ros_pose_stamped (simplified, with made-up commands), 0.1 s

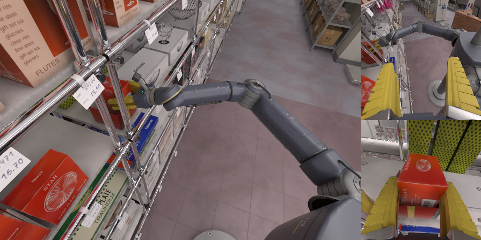R 830 37 127, 86 44 -27, 46 -89 1, 94. L 290 295 333, 22 -89 -40, -97 -25 3, 110. Camera 281 255 635, 43 -47 -77, -69 -72 5
right_pose: {position: {x: 0.8298, y: 0.0366, z: 0.1267}, orientation: {x: -0.774, y: -0.193, z: -0.587, w: 0.139}}
right_gripper: {position: 0.0939}
left_pose: {position: {x: 0.2901, y: 0.2946, z: 0.3334}, orientation: {x: 0.668, y: -0.504, z: 0.425, w: 0.346}}
left_gripper: {position: 0.1101}

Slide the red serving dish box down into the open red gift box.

right_pose: {position: {x: 0.8281, y: 0.0355, z: 0.1277}, orientation: {x: -0.774, y: -0.193, z: -0.587, w: 0.138}}
right_gripper: {position: 0.0931}
